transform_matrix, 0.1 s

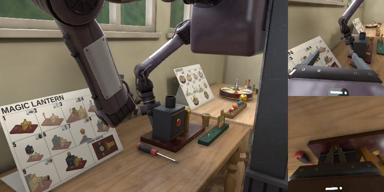R 424 -187 849, -36 2 -93, -8 -100 0, 14. L 368 149 1053, 59 -78 -19, -80 -54 -26, 110. Base. Camera -179 750 1292, 57 -78 -25, -81 -59 2
right matrix: 0.929 -0.078 -0.361 0.424 -0.075 -0.997 0.024 -0.187 -0.362 0.005 -0.932 0.849; gripper: 0.014
left matrix: -0.101 -0.800 0.592 0.368 -0.311 -0.540 -0.782 0.149 0.945 -0.264 -0.194 1.053; gripper: 0.110
base: 0.000 0.000 0.000

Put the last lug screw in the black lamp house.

right matrix: 0.929 -0.078 -0.361 0.426 -0.075 -0.997 0.024 -0.187 -0.362 0.004 -0.932 0.861
left matrix: -0.102 -0.800 0.592 0.368 -0.312 -0.539 -0.782 0.149 0.944 -0.264 -0.195 1.053
